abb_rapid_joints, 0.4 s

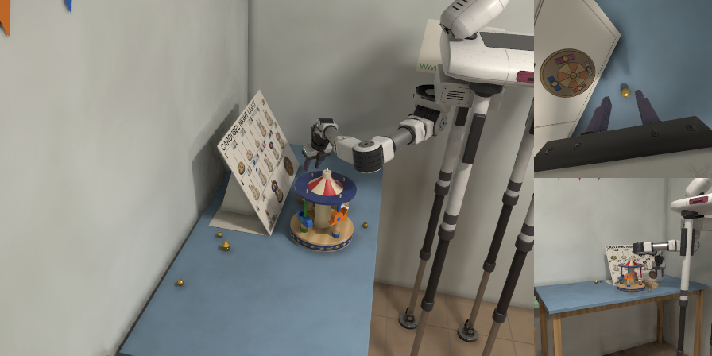R joints -62 87 103 127 106 65 -17, 658 -63 867, 20 -24 -95, -77 -64 0, 42. Torso joints 683. Base. Camera 436 1800 1912, 18 -84 -51, -97 -23 3
MoveAbsJ [-62.2,86.7,102.6,127.3,105.5,64.6,-17.2], vmax, fine, tool0;
g_MoveTo 42.4;
Set_torso [683.0];
Set_base [0.0,0.0,0.0];

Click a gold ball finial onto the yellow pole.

MoveAbsJ [-61.3,86.5,102.9,126.3,105.2,64.2,-15.3], vmax, fine, tool0;
Set_base [0.0,-0.1,0.0];
